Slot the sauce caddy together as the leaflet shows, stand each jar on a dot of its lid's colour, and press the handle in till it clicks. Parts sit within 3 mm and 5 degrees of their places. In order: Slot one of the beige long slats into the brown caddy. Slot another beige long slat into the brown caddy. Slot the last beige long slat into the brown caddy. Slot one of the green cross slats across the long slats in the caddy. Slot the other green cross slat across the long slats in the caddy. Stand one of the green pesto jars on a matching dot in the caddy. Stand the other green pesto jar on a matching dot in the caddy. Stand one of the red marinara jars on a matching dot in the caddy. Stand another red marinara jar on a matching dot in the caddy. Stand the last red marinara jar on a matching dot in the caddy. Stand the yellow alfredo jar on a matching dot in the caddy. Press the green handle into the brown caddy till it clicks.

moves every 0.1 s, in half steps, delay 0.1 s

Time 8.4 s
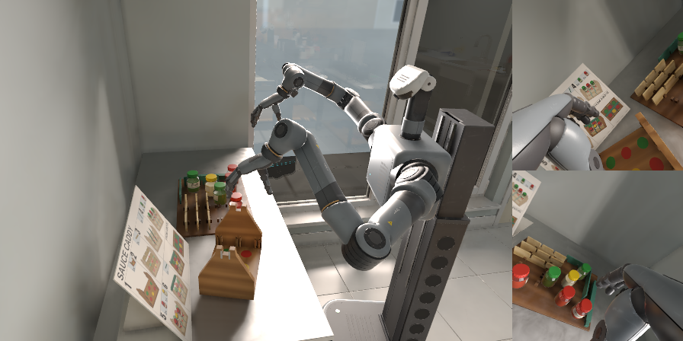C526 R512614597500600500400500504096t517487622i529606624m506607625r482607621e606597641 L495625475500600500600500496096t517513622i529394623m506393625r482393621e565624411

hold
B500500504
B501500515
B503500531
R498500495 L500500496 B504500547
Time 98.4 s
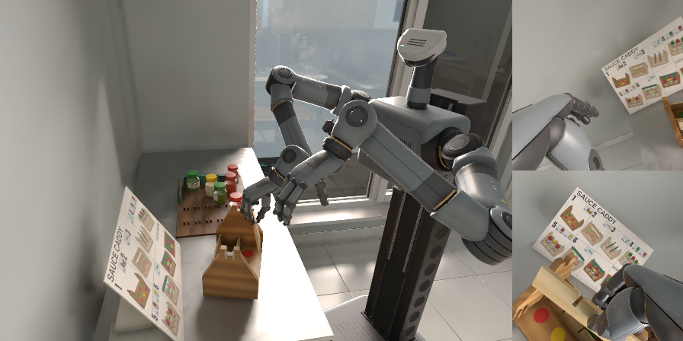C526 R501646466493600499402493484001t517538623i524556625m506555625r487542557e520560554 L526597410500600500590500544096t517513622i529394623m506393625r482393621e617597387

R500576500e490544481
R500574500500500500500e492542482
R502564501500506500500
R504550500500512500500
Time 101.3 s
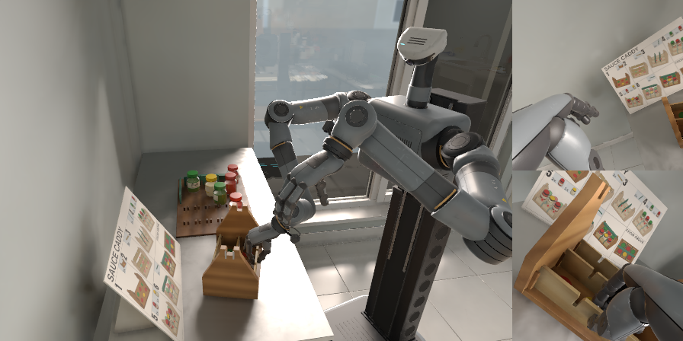C526 R503684466493600501400493505001t517538623i524556625m506555625r487542557e519585538 L526597410500600500590500544096t517513622i529394623m506393625r482393621e618596387

Rt500499500i500501500m500501500r500499500
Rt500499500i500501500r500499501
Rt500498500i500502500m500502500
Rt500498500i500502500m500502500
Rt500495500i501506500m500506500r500500501
Rt500495500m500506500r500499505
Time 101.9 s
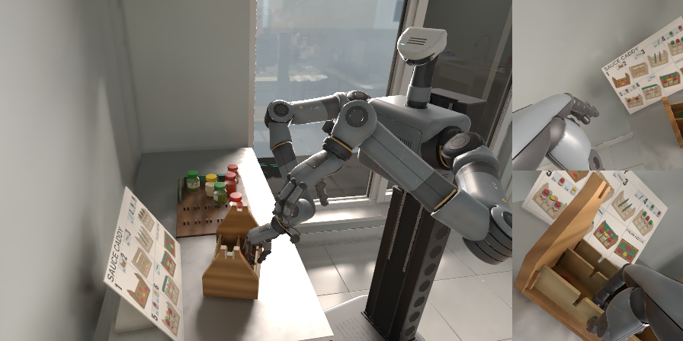C526 R503684466493600501400493505006t516535624i525558625m506558625r487542557e519585538 L526597410500600500590500544096t517513622i529394623m506393625r482393621e618596387

Rr500499505
Rr500499506
R500496500r500500505
R500480500
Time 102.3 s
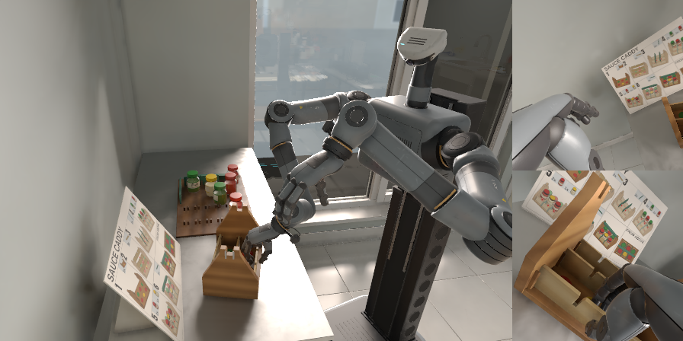C526 R503684466493600501400493505016t516531624i525563625m506564625r487540563e519585538 L526597410500600500590500544096t517513622i529394623m506393625r482393621e618596387

R500460500e497470507
R502442501e498458510
R501426503e498450514
R500412500
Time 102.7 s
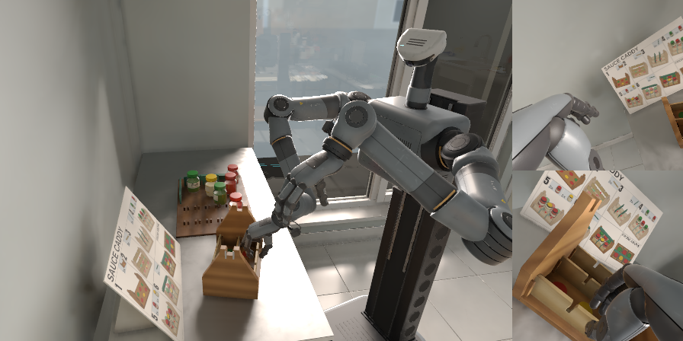C526 R503676466493600500400493505017t516530624i525563625m506564625r487541566e519580540 L526597410500600500590500544096t517513622i529394623m506393625r482393621e618597387

R500406500
R500402500e506444524
R500402500e508442523
R503408499e509448521
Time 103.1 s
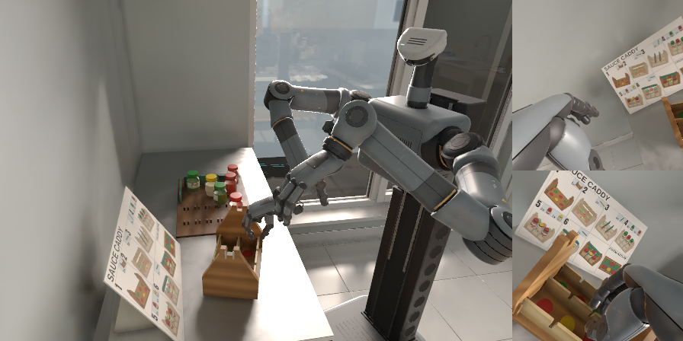C526 R503657466493600500400493504017t516530624i525563625m506564625r487541566e519568545 L526597410500600500590500544096t517513622i529394623m506393625r482393621e618597387

R501418498e510454519
R500438500
R500456500
R500476500
